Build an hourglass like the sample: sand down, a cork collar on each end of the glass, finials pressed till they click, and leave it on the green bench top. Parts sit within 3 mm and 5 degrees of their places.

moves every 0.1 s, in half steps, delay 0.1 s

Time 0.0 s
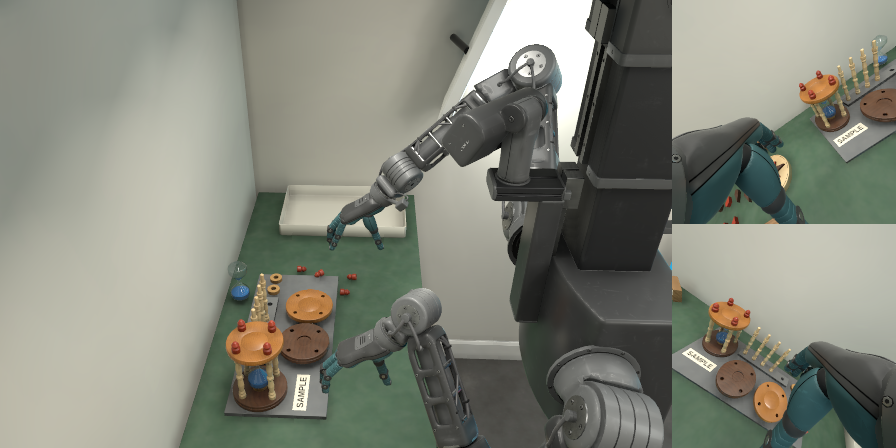C534 R512723558501600500400501505096t515488623i521606624m504606625r487607622e607620570 L509735460500600499600500495096t515512623i521394624m504394625r487393622e565749403

hold
B500497500
B500489500
B500478500
B500466500
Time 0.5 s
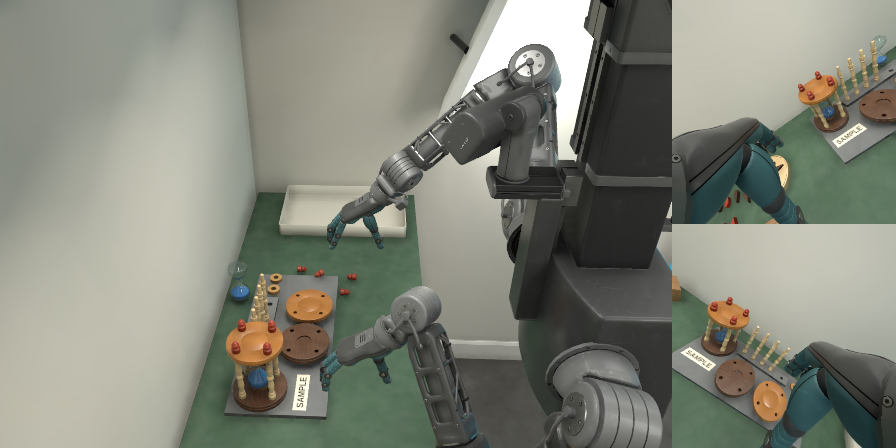C534 R512723563501600500400501505096t515488623i521606624m504606625r487607622e607620575 L509735464500600499600500495096t515512623i521394624m504394625r487393622e566749408

B500456500
B500449500
B499443500
B499438500
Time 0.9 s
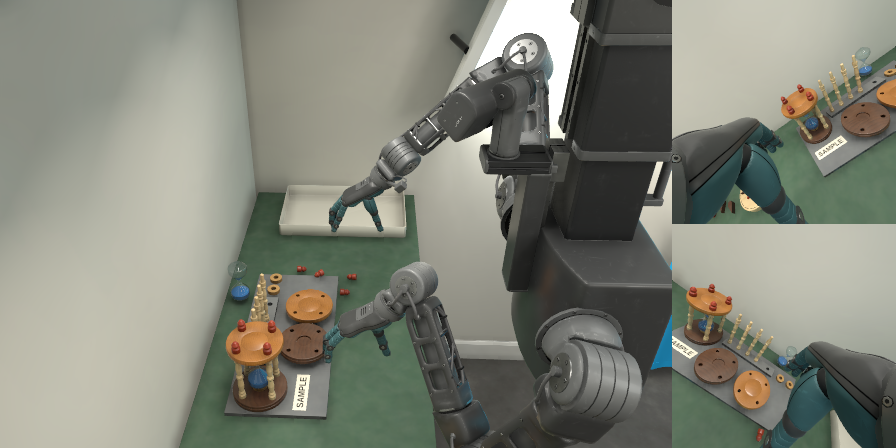C534 R513723584501600500400501505096t515488623i521606624m504606625r487607622e609620597 L510735486500600499600500495096t515512623i521394624m504394625r487393622e567749429

B500435500
B500434500
B500435500
B500439500
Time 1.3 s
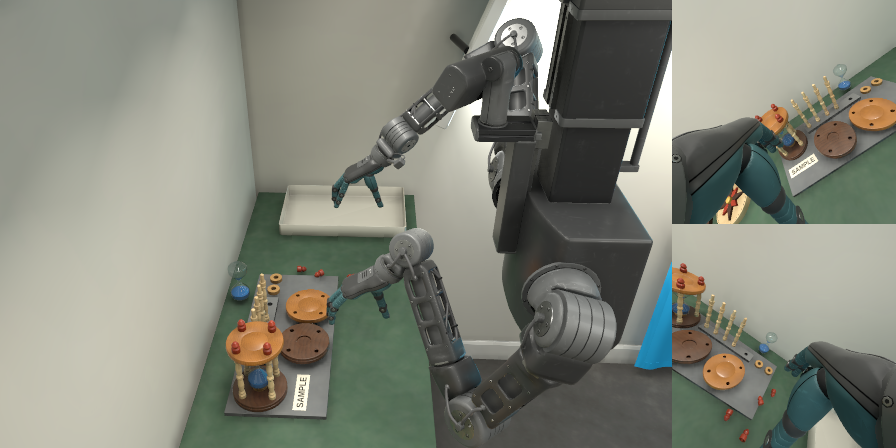C534 R514723610501600500400501505096t515488623i521606624m504606625r487607622e610620618 L512735512500600499600500495096t515512623i521394624m504394625r487393622e568749451

B500444500
B500451501
B500459501
B500468500
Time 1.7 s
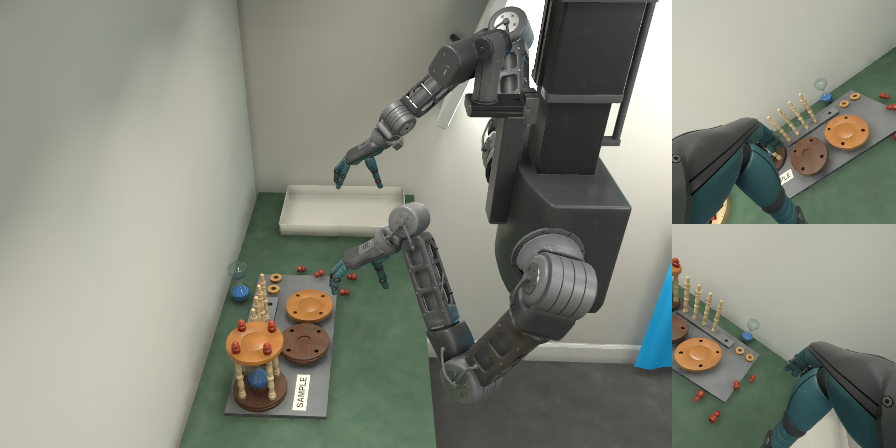C534 R516723636501600500400501505096t515488623i521606624m504606625r487607622e611620647 L513735538500600499600500496096t515512623i521394624m504394625r487393622e570749480

B499479499
B499490500
hold
hold
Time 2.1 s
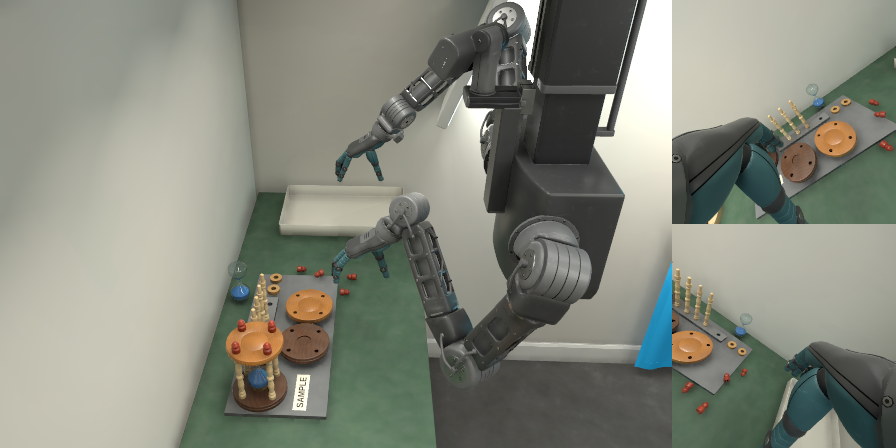C534 R516723641501600500400501505096t515488623i521606624m504606625r487607622e612620653 L514735543500600499600500495096t515512623i521394624m504394625r487393622e570749486

hold
hold
hold
hold
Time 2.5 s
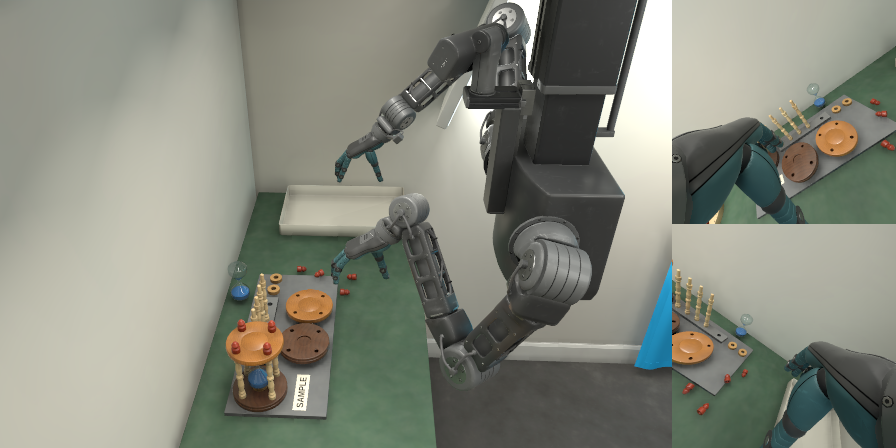C534 R516723641501600500400501505096t515488623i521606624m504606625r487607622e612620653 L514735543500600499600500495096t515512623i521394624m504394625r487393622e570749486

L487514499500506500500e488500480
L470530500500514500500e473500453
L452546496500522500500e463496431
L441558495500528500500e468494427
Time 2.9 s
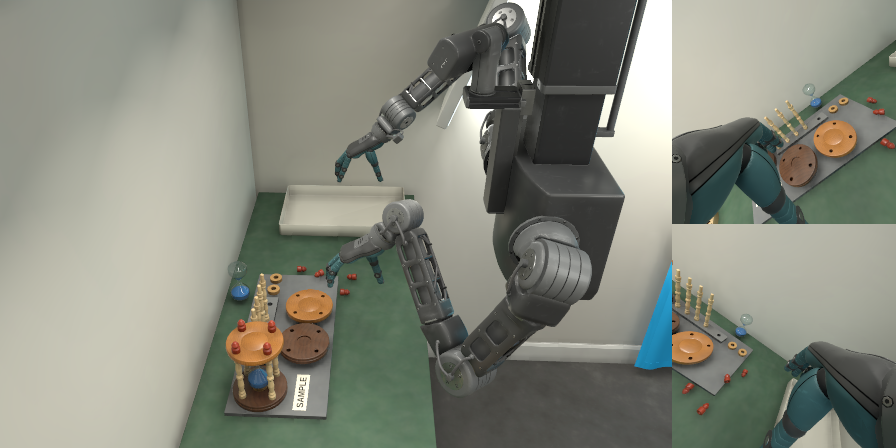C534 R516723641501600500400501505096t515488623i521606624m504606625r487607622e612620653 L508741543500600499599500486096t515512623i521394624m504394625r487393622e565749477

L429570495502534501500e456484414
L422580496502538501500e441468401
L417582493502538501500e453468421
L417580493503538499500
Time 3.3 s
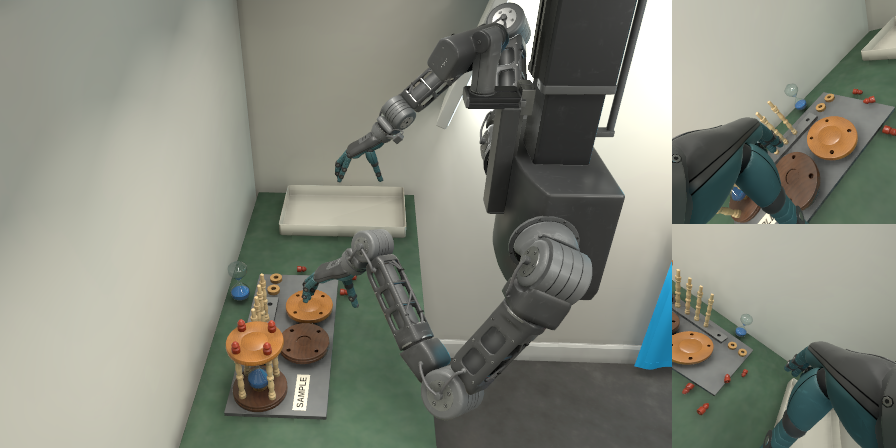C534 R516723641500600500400500505096t515488623i521606624m504606625r487607622e612620653 L491757541500600499592500460096t515512623i521394624m504394625r487393622e555743459

L429574497503536499500
L439566498502530501500
L458554497502518501500
L479544500502510501500
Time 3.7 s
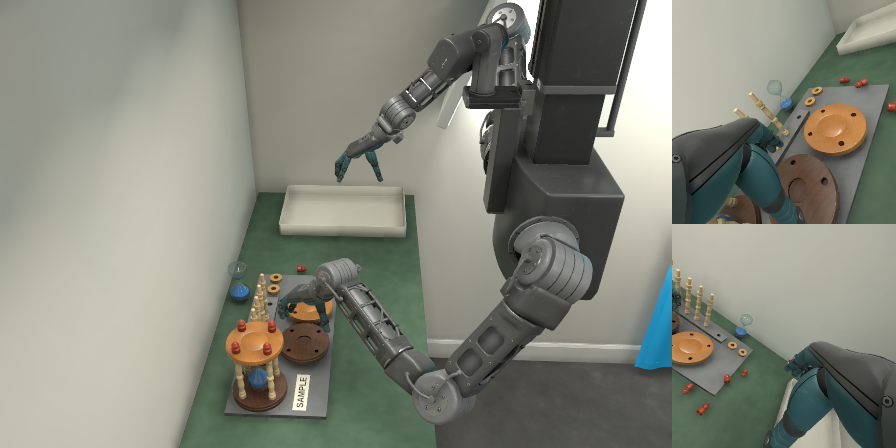C534 R516723641501600500400500505096t515488623i521606624m504606625r487607622e612620653 L479771541501600499581499442096t515512623i521394624m504394625r487393622e552741456

L495526502
hold
hold
hold
hold
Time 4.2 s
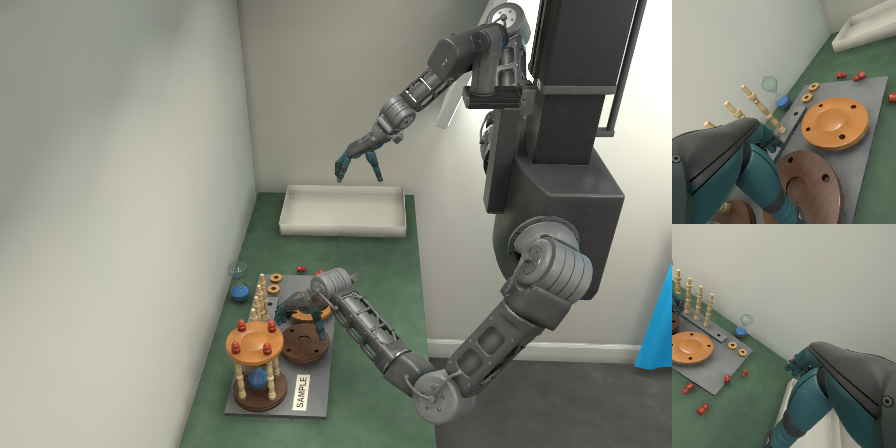C534 R516723641501600500400501505096t515488623i521606624m504606625r487607622e612620653 L477775541500600500580500440096t515512623i521394624m504394625r487393622e552741456

Lt500503499i500496498m500498499
Lt500511495i500488494m500492495r500495498
Lt500518489i500482489m500488492r500489494
Lt504521485i500478484m500481486r500480487
Lt500514488m500486490r500485488
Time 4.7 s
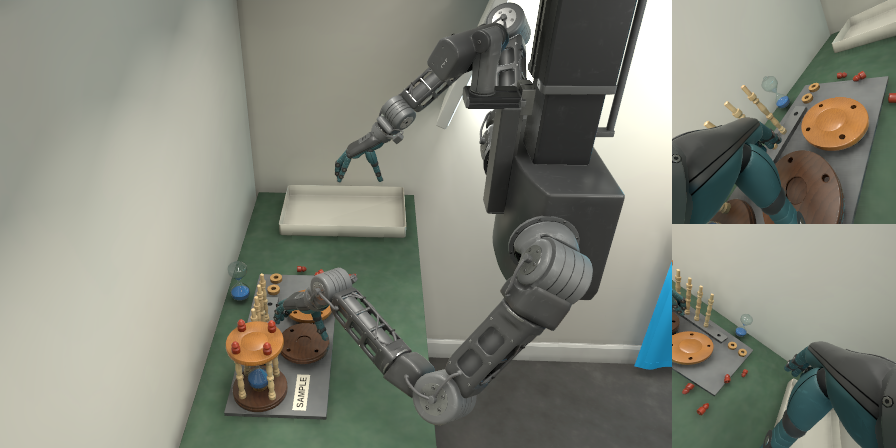C534 R516723641501600500400501505096t515488623i521606624m504606625r487607622e612620653 L477775541500600500580500440096t516529613i521379617m504381617r487382616e552741456

Lt500507493m500490492r500491492
Lt497502497m500494496r500493494
Li500499498r500495496
L500502500t499497504i500506505m500504504r500503503
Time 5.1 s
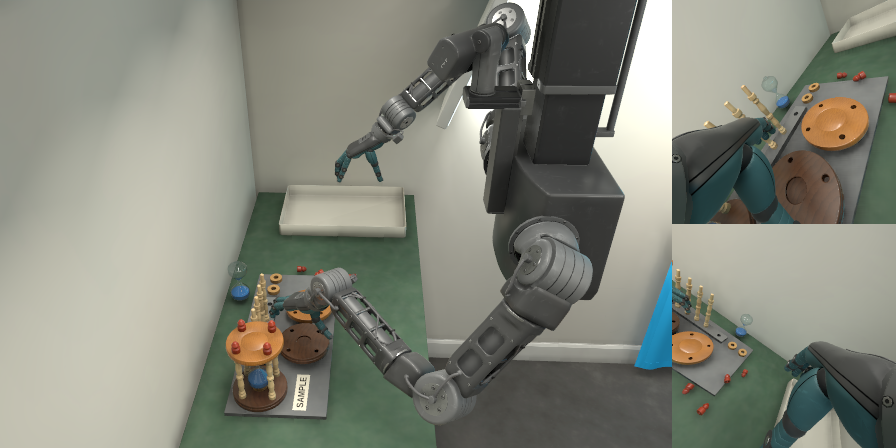C534 R516723641501600500400501505096t515488623i521606624m504606625r487607622e612620653 L477775541500600500580500440096t515536607i521371608m504371609r487371606e552741456

L500520496t500496505i500505505
L499538490
L499544490t500498501i500501500m500501500
L500540496t500493504i500505502m500503501
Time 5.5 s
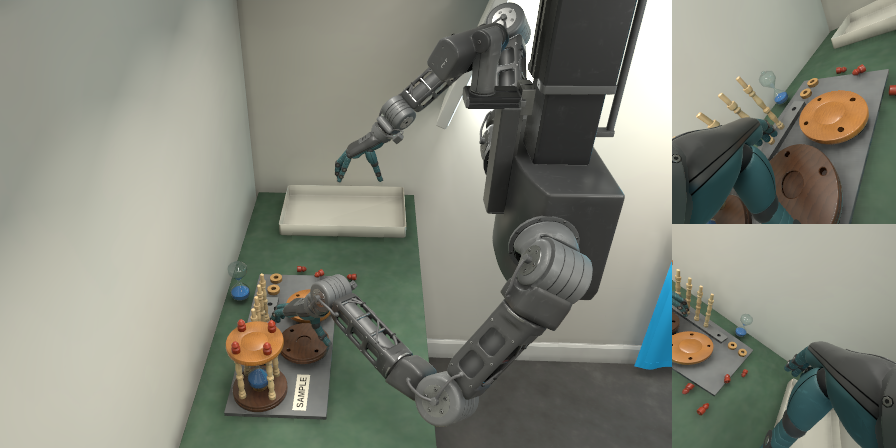C534 R516723641501600500400501505096t515488623i521606624m504606625r487607622e612620653 L477782539500600500580500440096t515532611i521376612m504375613r487375610e554742456

L501536498t500498501i500502501m500501500
L500530500t500495502i500505503m500503501
L500518500t501491505i500507504m500504502
L500506500t500501499i500498499m500499500r500504503
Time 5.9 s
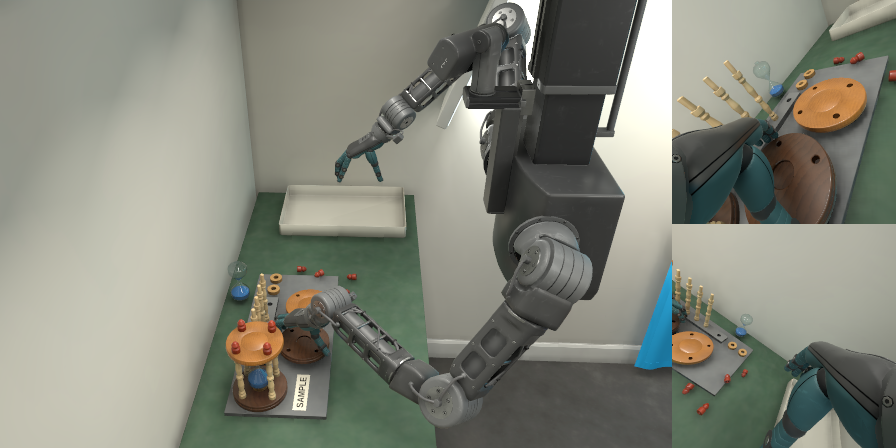C534 R516723641501600500400501505096t515488623i521606624m504606625r487607622e612620653 L477788539500600500580500440096t515528613i521381615m504378614r487376610e555743456

Lt500498502i500499499m500499500r500506504
hold
Lt500497502
Lt500497502i500501501
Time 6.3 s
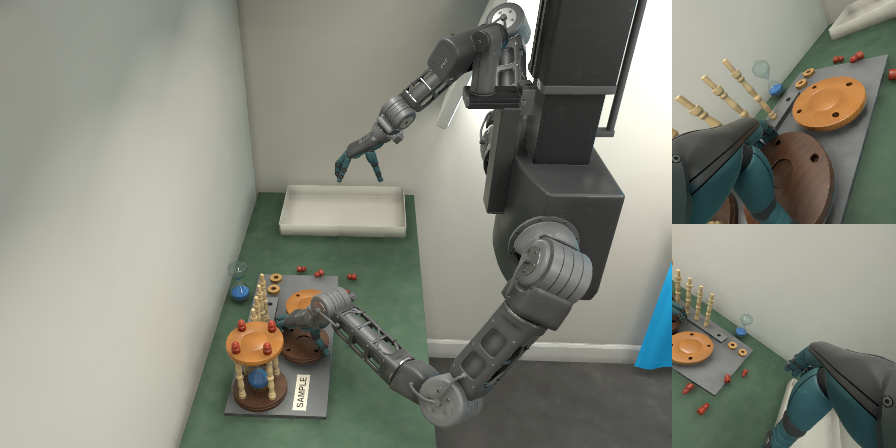C534 R516723641501600500400501505096t515488623i521606624m504606625r487607622e612621653 L477788539500600500580500440096t515528614i521379614m504377614r487381614e555743456

Lt500497502i500502502m500501501r500501501
Lt500496502m500502501
Li500503502r500502501
L500502500t500494503i500504503m500503502r500502501
Lt500494503i500505503r500502501
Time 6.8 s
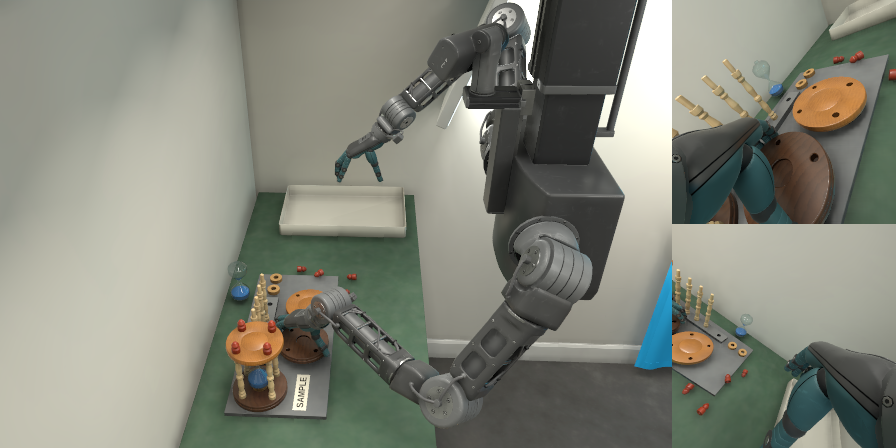C534 R516723641501600500400501505096t515488623i521606624m504606625r487607622e612620653 L477788539500600500580500440096t515525615i521380615m504380616r488384616e555743456

Lt500493503i500506503
Lt500491504i500508504m500503502r500502502
Lt500490505m500504502
L505490498t500490505i499509504
L512470495t500488505m500504501r500504501
L534466489t500487505i499510504m500505501r500504501
L566484477t501488504i500507503m500504501
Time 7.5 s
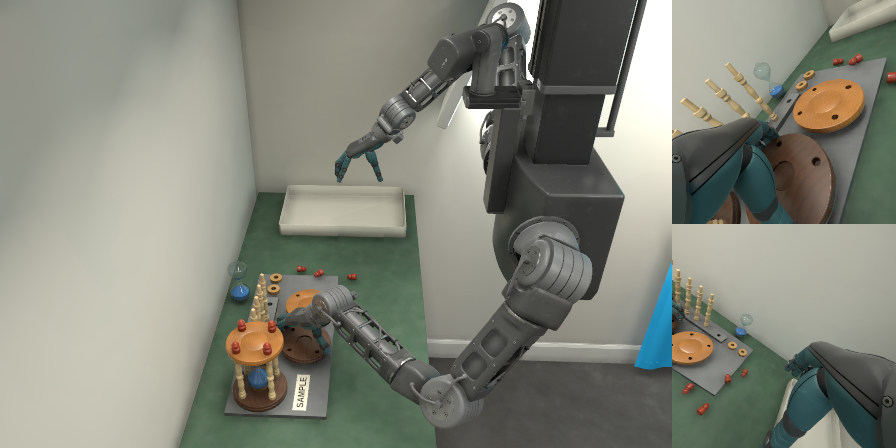C534 R516723641501600500400501505096t515488623i521606624m504606625r487607622e612620653 L479783538500600500580500440096t515517619i521387618m504383618r488387618e557743453

L592504471t501491503i500504502m500503502
L596510471t500511496i501497500m500500502r500499500
L558506482t500509497i500497500m500500502
L517502494t499507498i500495499m500498500
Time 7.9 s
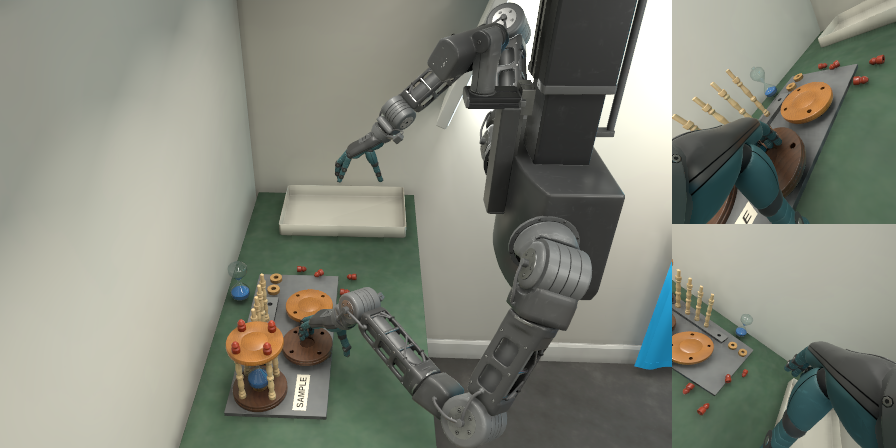C534 R516723641501600500400501505096t515488623i521606624m504606625r487607622e612620653 L497784533500600500580500440096t516515620i521389620m504385619r488388618e568746444

Lt500492502i500502500m500502500
Lt500490503i500504501m500503500
L500500500500500500500t500489503i500506502m500504502
L498486499t500492502i500505502m500505502
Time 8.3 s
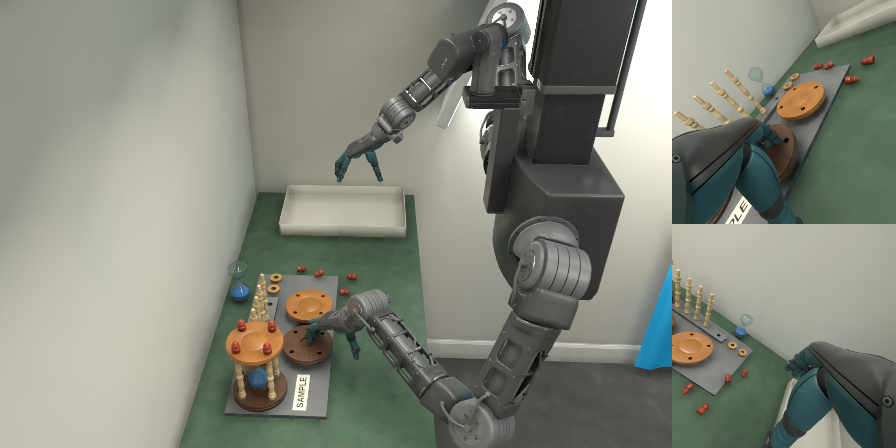C534 R516723641501600500400501505096t515488623i521606624m504606625r487607622e612620653 L498784532500600500580500440096t515510621i521390620m504385619r488387618e568746444

L496470500t500494502
L475464509t500501500i500499499m500499499r500497499
L448470515500502500500t499515496i500489494m500491495r500491495
L435478519t501527488i500481489m500485491r500488492
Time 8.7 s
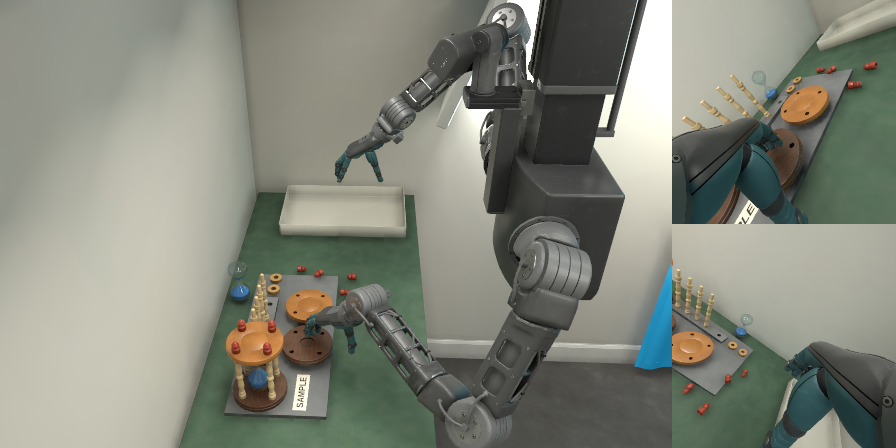C534 R516723641501600500400501505096t515488623i521606624m504606625r487607622e612620653 L494778533499600500580501440096t515505623i521393621m504388621r488385617e563745446

L436482517500502500500t501525487i500482489m500486491r500492493
L447486514t499514491r500493494
L460492510t499506494i500496497r500496496
L478496506500500500500t500502497
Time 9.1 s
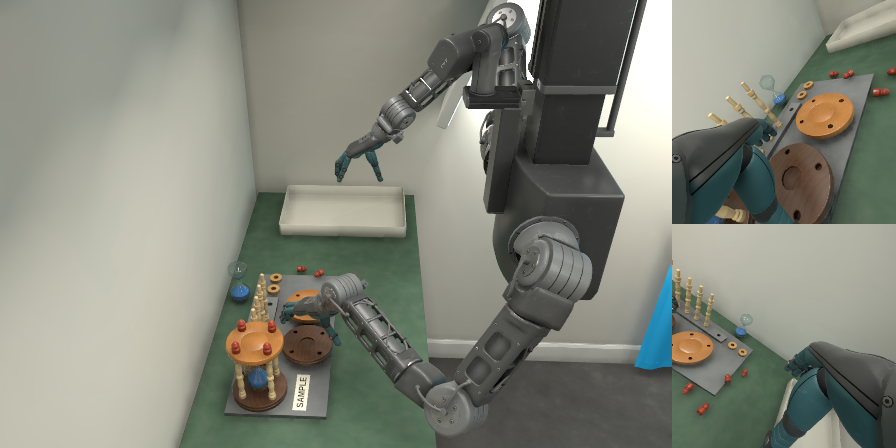C534 R516723641501600500400501505096t515488623i521606624m504606625r487607622e612620653 L482775536500600500579500439096t515532612i521374610m504374611r487375610e556743451

L492498502
hold
hold
L500516500t500497503i500504503m500503503r500503503
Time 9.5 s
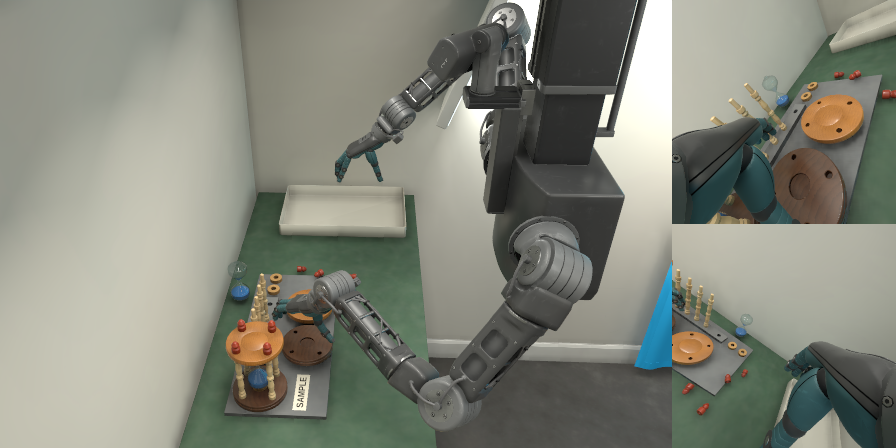C534 R516723641501600500400501505096t515488623i521606624m504606625r487607622e612620653 L479774537500600500579500439096t515533609i521373610m504373611r487372607e554742453

L500532500t500497502i500502501m500501500
L502538501t500499502i500503503m500503503
L500538500t500498502i500501501m500501501
L500534500t500491505i500505503m500504502
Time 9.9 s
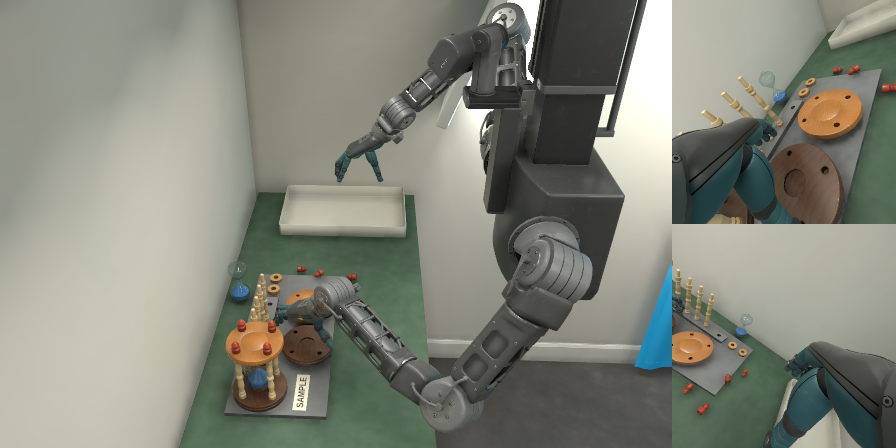C534 R516723641501600500400501505096t515488623i521606624m504606625r487607622e612620653 L479781537500600500579500439096t515531611i521376612m504375613r487375610e556743454

L500528500t500499501i500501501m500501500
L500524500t500495502i500504502m500503501
L500522500t500504498i500498499m500499500
L500516500
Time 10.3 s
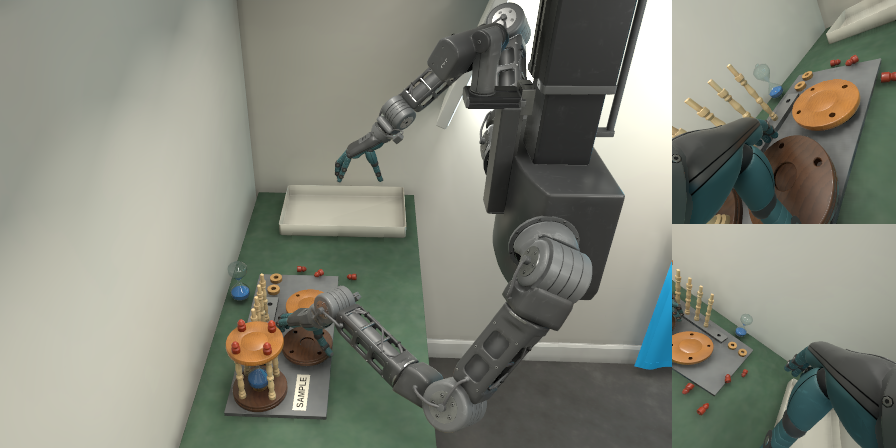C534 R516723641501600500400501505096t515488623i521606624m504606625r487607622e612620653 L479787537500600500579500439096t515527614i521379614m504378614r487375610e557744454

L500506500t499504498
hold
Lt500502499i500505504m500505504r500506505
Lt500499501i500504503m500502502
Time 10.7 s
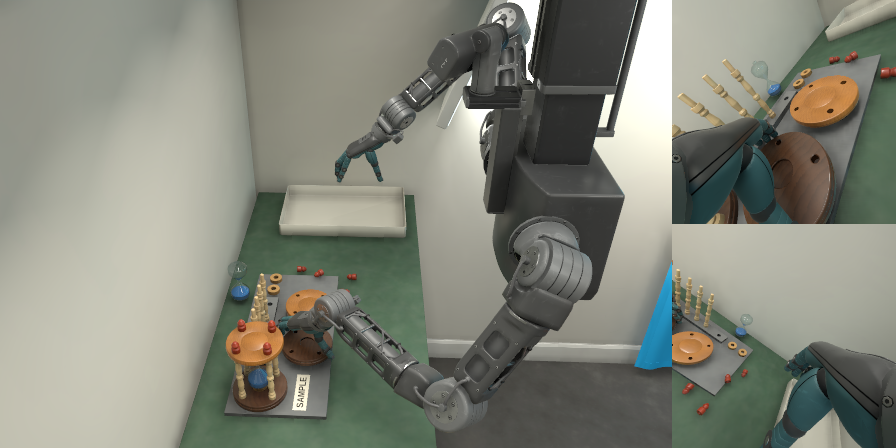C534 R516723641501600500400501505096t515488623i521606624m504606625r487607622e612620653 L479788537500600500579500439096t515531612i521377613m504376614r487375610e557744454

Lt500492505i500504502m500502501r500506504
Lt500493505i501500500m500505504r500506504
Lt500496504m500505504r500506503
Lt500503498i500499500
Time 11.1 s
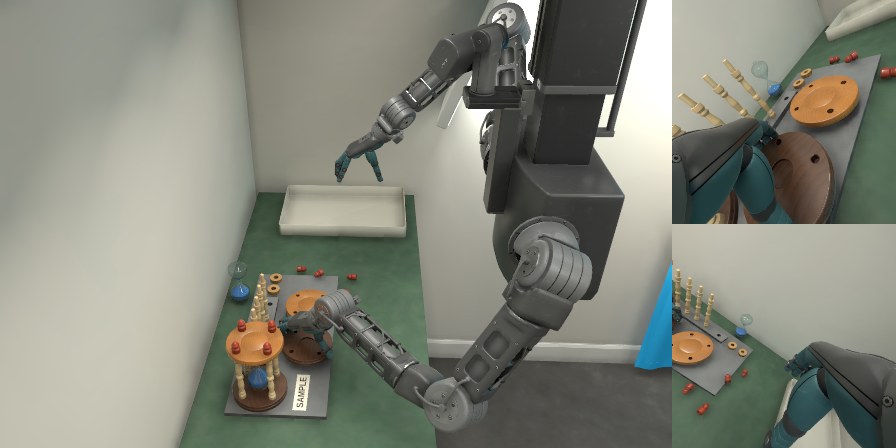C534 R516723641501600500400501505096t515488623i521606624m504606625r487607622e612620653 L479788537500600500579500439096t515528614i521379615m504380618r488384616e557744454

L500502500t500495502i499505502m500501499r500500499
Lt500485506i499509504m500503499r500501500
Lt500476510i499512505m500505500r500501501
Lm500506501r500502501
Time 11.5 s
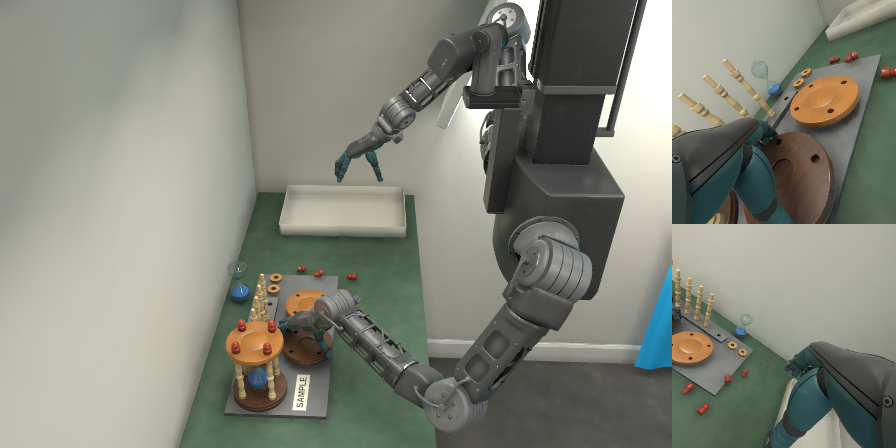C534 R516723641501600500400501505096t515488623i521606624m504606625r487607622e612620653 L479788537500600500579500439096t515526616i521381615m504381617r487385617e557744454

Lt500478508i500514506m500508503r500503501
Lm500509503r500504502
Lt500479507r501503501
hold
Lr501504502
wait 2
L508480498r500505502
L519462495
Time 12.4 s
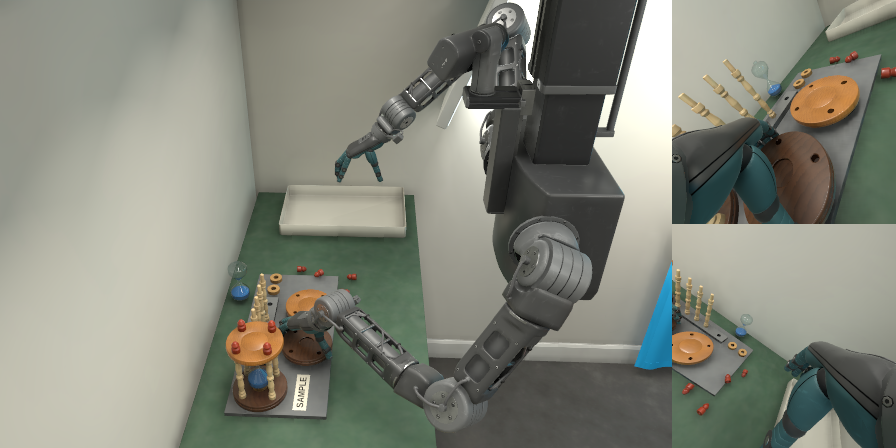C534 R516723641501600500400501505096t515488623i521606624m504606625r487607622e612620653 L479788537500600500579500439096t515524616i522381616m504382618r487386618e557744454

L547470485
L577492477
L595508473500498500500t498481506i499515506r501505502
L596512471
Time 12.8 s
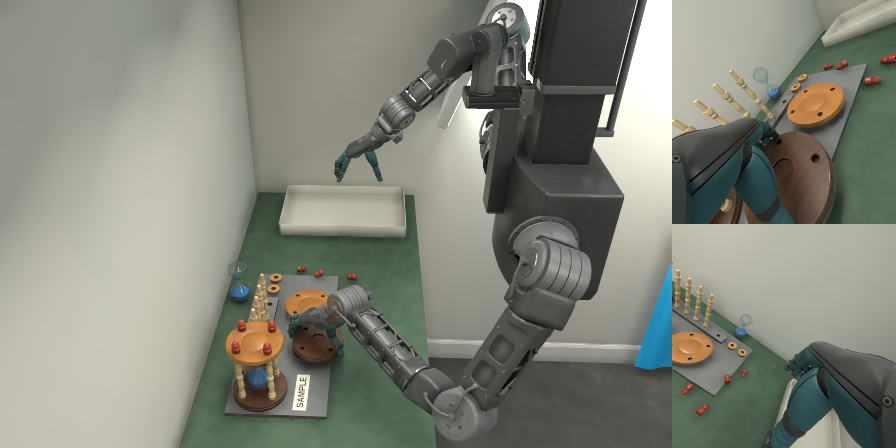C534 R516723641501600500400501505096t515488623i521606624m504606625r487607622e612620653 L492783533500600500579500439096t516524616i522381616m504382618r487386618e567746445

L594512472499498497500
L591512473499498497500e560500454
L579512478500498500500e553496459
L563512482
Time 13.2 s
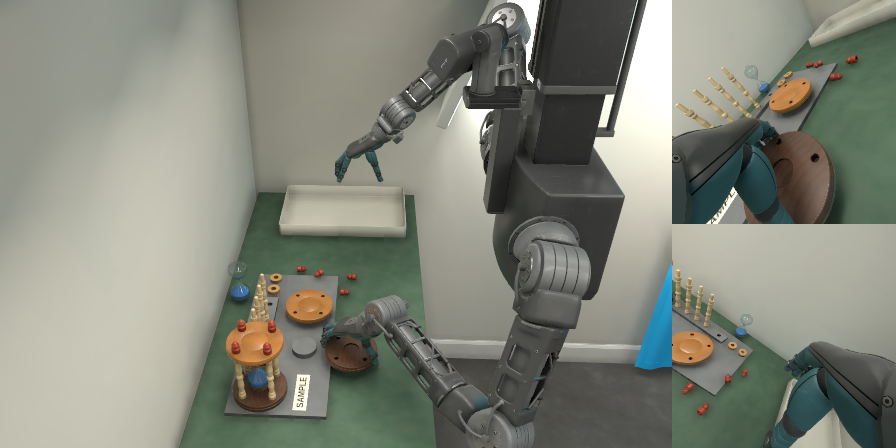C534 R516723641501600500400501505096t515488623i521606624m504606625r487607622e612620653 L513786527500600500580500440096t515523616i521381616m504381618r487386618e581747435

L541514488
L522516494
L508518498t497482506i499516506m501509502
L504520500
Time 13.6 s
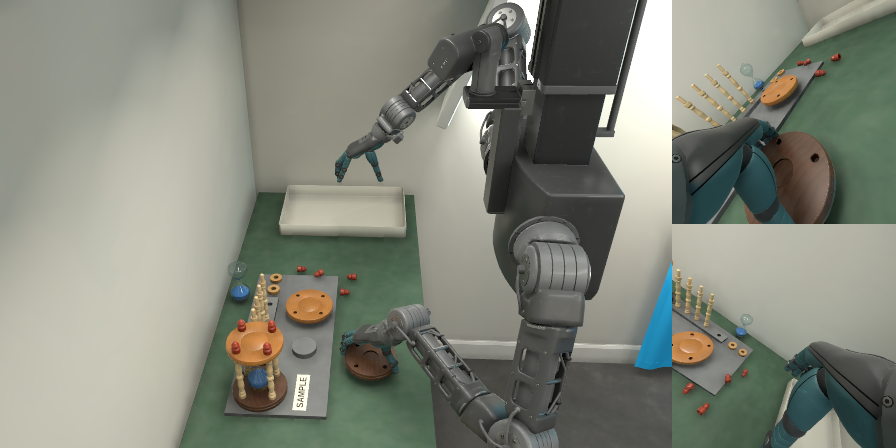C534 R516723641501600500400501505096t515488623i521606624m504606625r487607622e612620653 L521789525500600500580500440096t515523616i521381616m504381618r487386618e586746432

L503518499
L500516500
L500518500
L500518500
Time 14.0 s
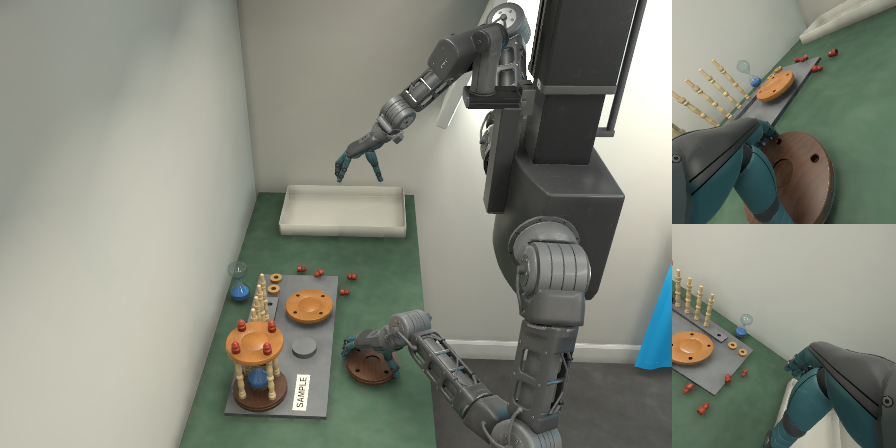C534 R516723641501600500400501505096t515488623i521606624m504606625r487607622e612620653 L521793525500600500580500440096t515523616i521381616m504381618r487386618e587747432

L500510500
L500504500
hold
Lt497483506i499517506r502505501
hold
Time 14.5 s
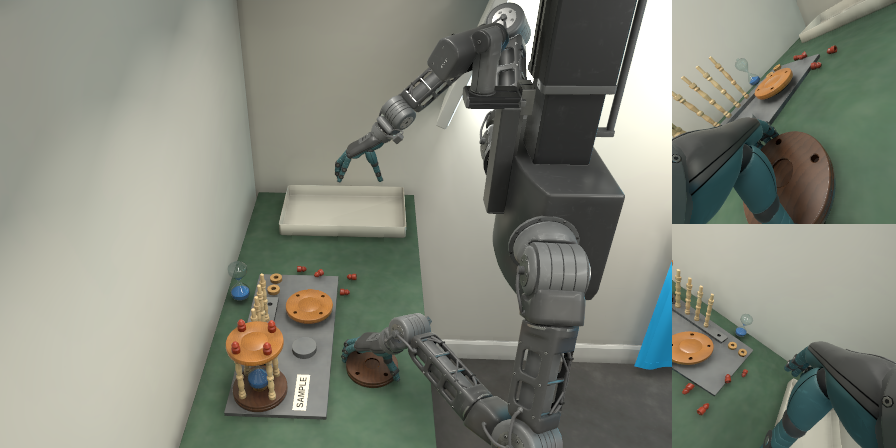C534 R516723641501600500400501505096t515488623i521606624m504606625r487607622e612620653 L521795525500600500580500440096t514524616i522381616m504381618r487386618e587747433

R501500498
R499504493500498500500
R498510487499496497500e497516514
R497514480500494496500e495526522
R497516473499492497500e494534527
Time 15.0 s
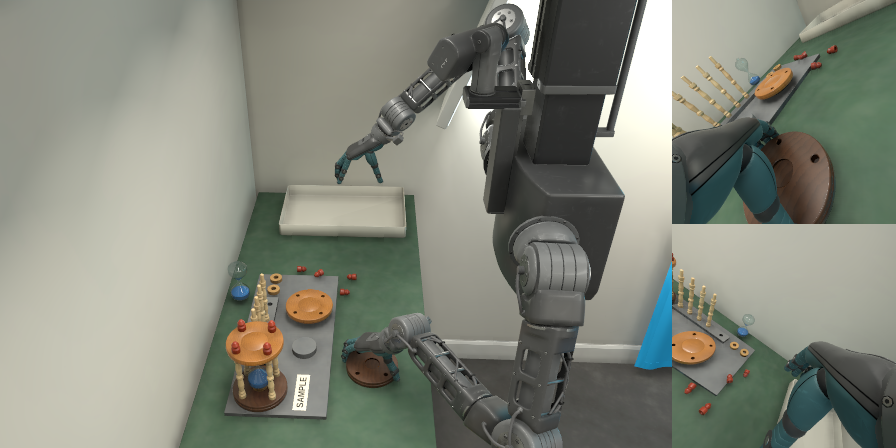C534 R516725639502600500400502503096t515488623i521606624m504606625r487607622e611624656 L521795525500600500580500440096t514524616i522381616m504382618r488386617e587747433

R496520466497490496500e493542533
R495522460498488495500e489552535 Lt499483506m500509502
R493520455500486496500e488560537
R492518452500486496500e486568538
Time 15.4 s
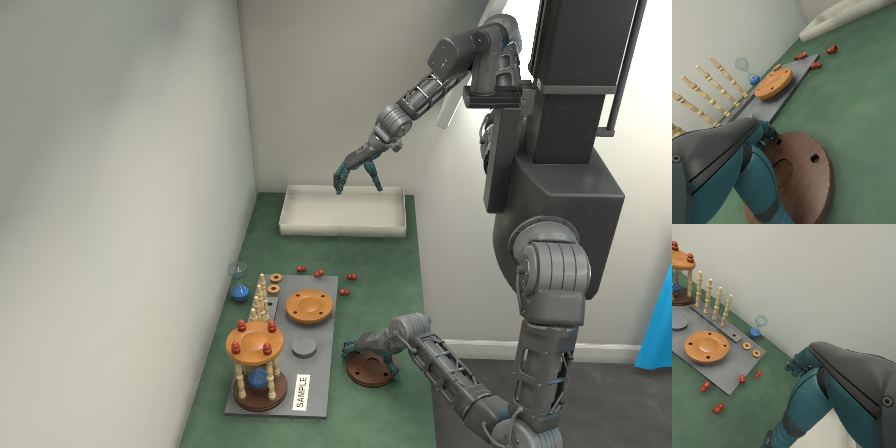C534 R515729631505600500400505495096t515488623i521606624m504606625r487607622e609635663 L521795525500600500580500440096t514524616i522381616m504382618r488386617e587747433

R492516449499486497500e484576537
R500498504500500500500 L501498503
hold
L499500502
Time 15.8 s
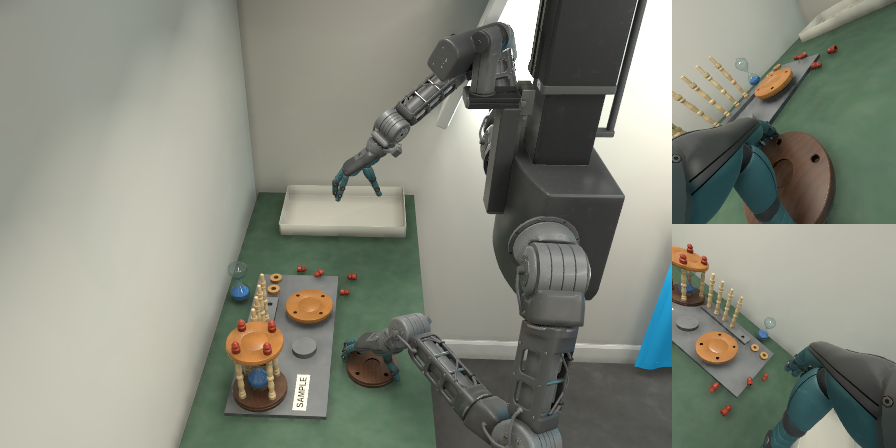C534 R515730629506600500400506492096t515488623i521606624m504606625r487607622e609636664 L521795525500600500580500440096t515524616i522381616m504382618r488386617e587747433

hold
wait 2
Ri499500500m500491500r500498500 Lt499484505r501505502
Ri497500500m500470494r500475500
Ri495500500m501447474r501445484
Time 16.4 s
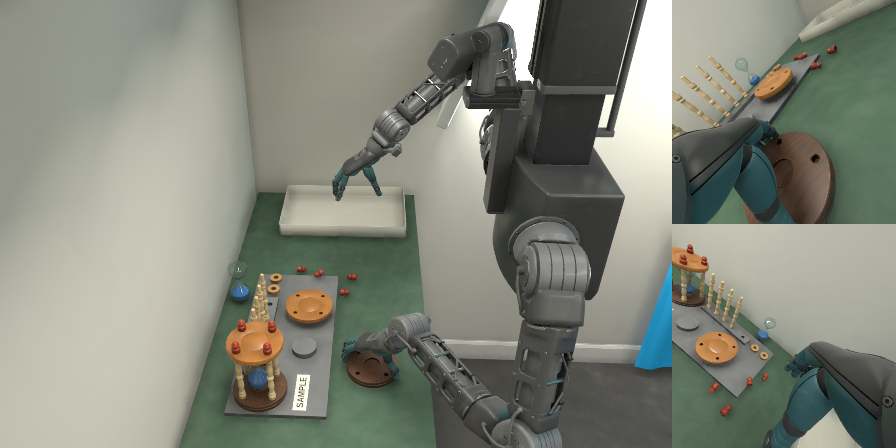C534 R515730629506600500400506492096t515488623i520606624m504595625r487600622e609636664 L521795525500600500580500440096t516524616i522381616m504382618r488386618e587747433

Ri495500500m502449453r502440459
Rm502469457r502461446
Rr501488463
Rm501499492r501499483 Lt496485505i499518506r501506502
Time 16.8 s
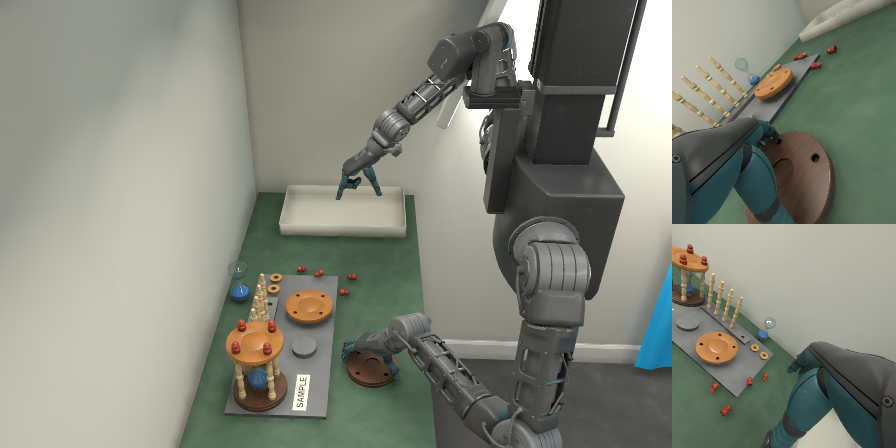C534 R515730629506600500400506492072t515488623i515605624m506544579r489540576e609636664 L521795525500600500580500440096t516524616i522381616m504382618r488386618e587747433

Rr501500495
Rm500500499
Rr500500499
hold
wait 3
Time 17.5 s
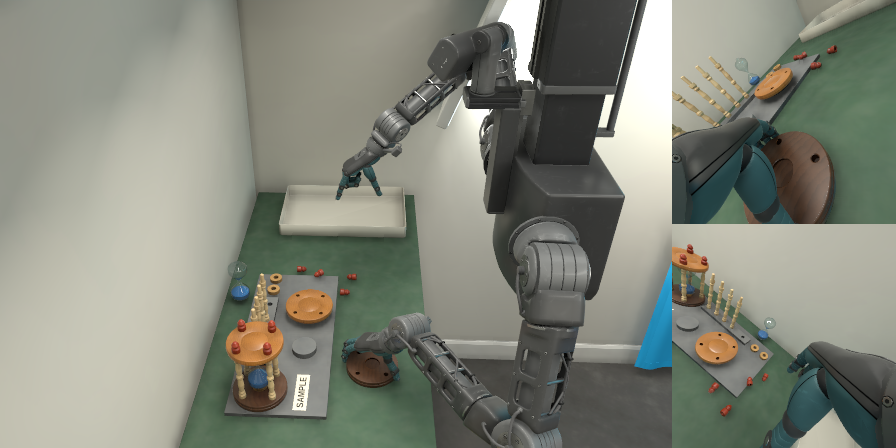C534 R515730629506600500400506492072t515488623i515605624m506544574r490540566e609636664 L521795525500600500580500440096t515524616i522381616m504382618r488386618e587747433

hold
hold
Lt497486505i498518507
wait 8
Lt498487505
hold
hold
hold
hold
hold
L499502502t499493503i499510504m500505501r501503501
L499500502500498500500t500499500i500501500m500501500r500501500
L500478500t498502499i500498499m500498499r500498499
L500452496500500500500t500495502i499502501m500502501r500501500
L497432477500506500500t500486505i499508504m500506502
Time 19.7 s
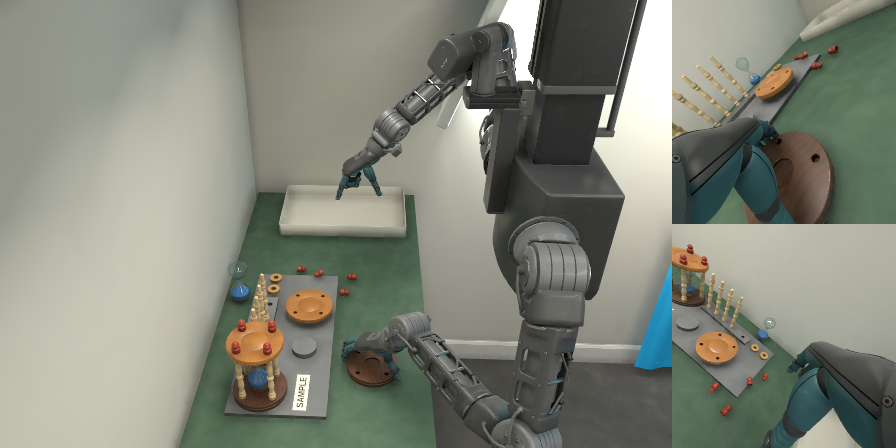C534 R515730629506600500400506492072t515488623i515605624m506544574r490540566e609636664 L521791525500600500581500441096t514525616i522380615m504380617r487385617e586746432

L498426455500510500500t501477507i499512505m500508502r500503501
L499432433500516500500t500501500i500503502m500504503r500503502
L501450436500516500500t500499502i500507505m500509506r500510504
L500476468t500503501r500510504
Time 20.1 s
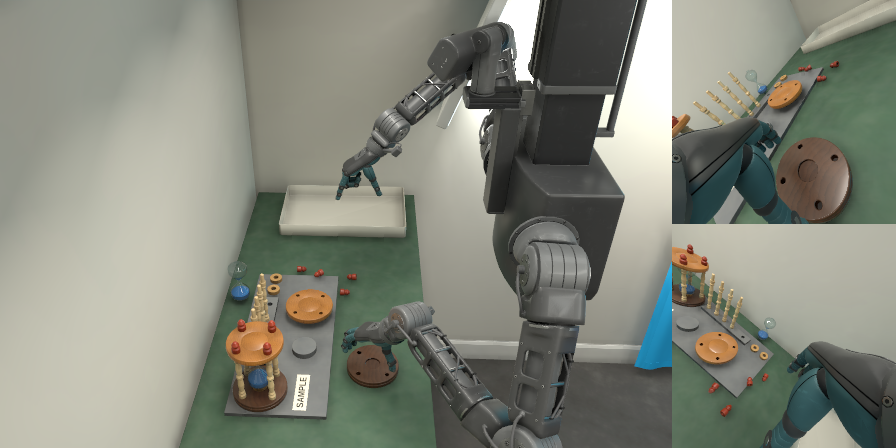C534 R515730629506600500400506492072t515488623i515605624m506544574r490540566e609636664 L521776514500600500575500434096t515513621i521388619m504387621r487389619e584737419

Lt500496502i500509505m500511503r500510502
L501502503t500492502i500510503m500511501r500514501
Lt500492502i500510502m500513500r500512500
L500500500i500510501m500513500r500511500
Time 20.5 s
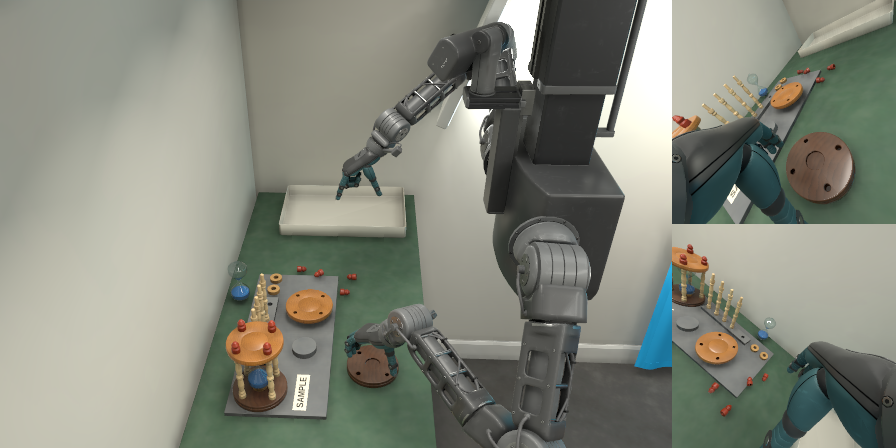C534 R515730629506600500400506492072t515488623i515605624m506544574r490540566e609636664 L521775512500600500574500432094t515508623i521399625m504401625r488404622e584736418

Li500512500m500506500r500504500 B500502500
Lt500493500i500505500m500505500r500503500 B501509500
Lt500489500i500504500 B501522500
Lt500495501i500503500 B500535500
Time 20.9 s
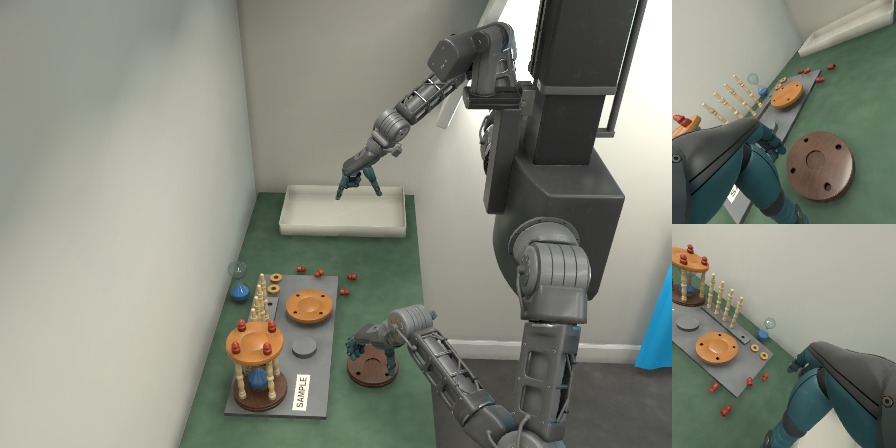C534 R515730627506600500400506492072t515488623i515605624m506544574r490540566e608636660 L521775510500600500574500432076t515501625i521410625m504411625r488412622e583737413

Lt500501500i500501500 B500547500
Lt500497500i500501500m500501500 B500555499
Lt501485499i500506500m500504500 B500560499
Lt501475499i500512500m500507500 B500561500
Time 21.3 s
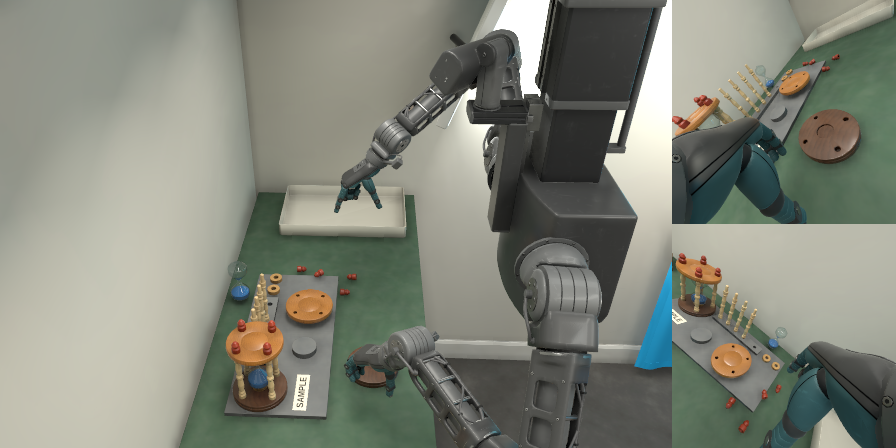C534 R514730606506600500400506492072t515488623i515605624m506544574r490540566e607636637 L519775489500600500574500432069t515496625i521412625m504412625r488412622e582736390

L500500500t500501499i501500500m500499500 B500558500
B501553499
Li500493500 B501545499
Lt500505500 B500533500
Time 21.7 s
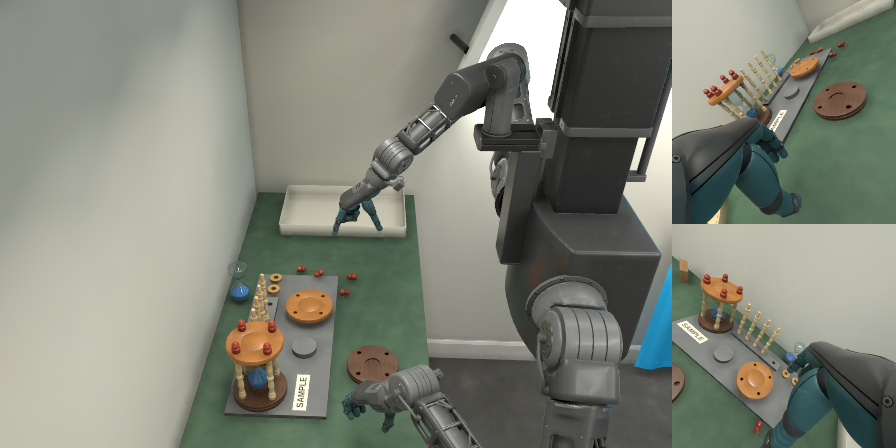C534 R512730583506600500400506492072t515488623i515605624m506544574r490540566e606636618 L518775466500600500574500432059t515488624i521415626m504414625r488412622e581737372

B499520500
hold
hold
hold
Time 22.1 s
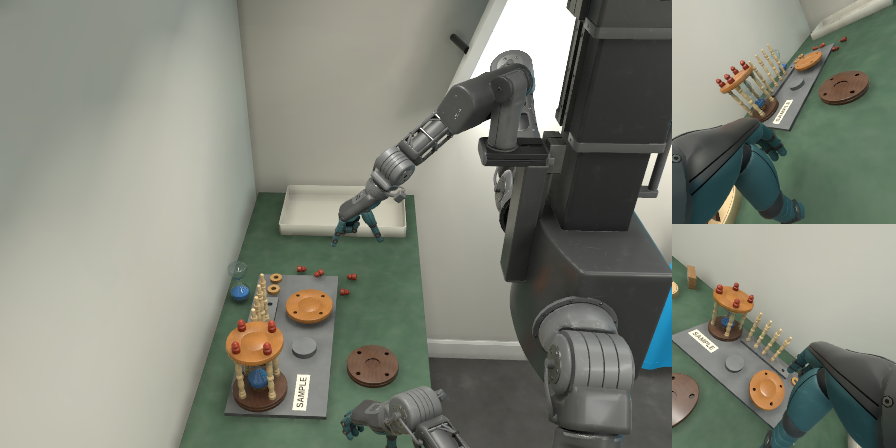C534 R512730573506600500400506492072t515488623i515605624m506544574r490540566e606636608 L518775456500600500574500432066t515493624i521413626m504412625r488412622e580737362

hold
hold
hold
hold
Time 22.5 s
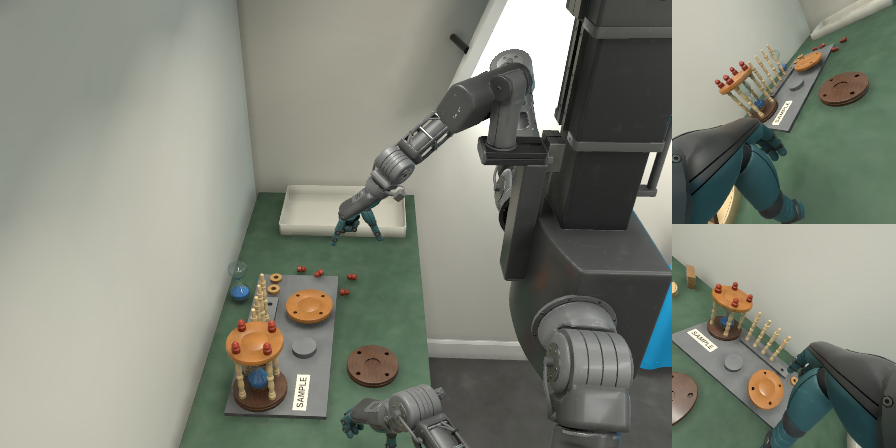C534 R512730574506600500400506492072t515488623i515605624m506544574r490540566e606636609 L518775457500600500574500432066t515493624i521413626m504412625r488412622e580737362

hold
hold
hold
R498500499
R497500498500498500500
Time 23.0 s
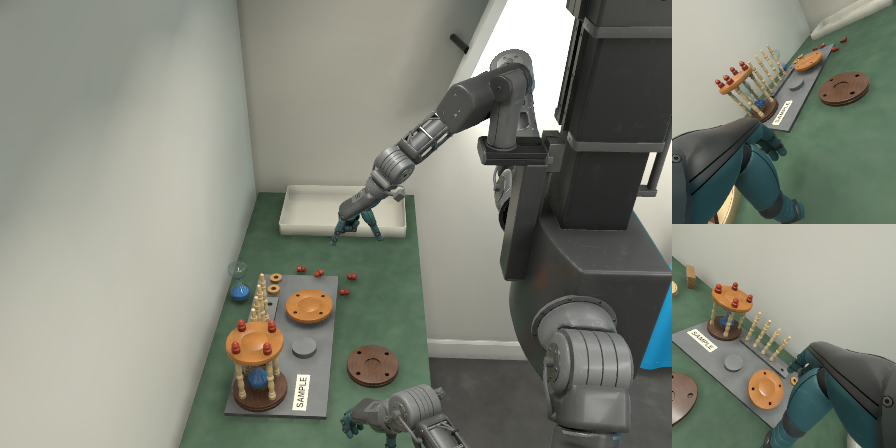C534 R512730573506600500400506492072t515488623i515605624m506544574r490540566e606636609 L518775457500600500574500432066t515493624i521413626m504412625r488412622e580737362

R492502498502498501500e499520511
R489502496501496503500e498530515
R483502493501494503500e496538519
R481502494503494504500e494546519
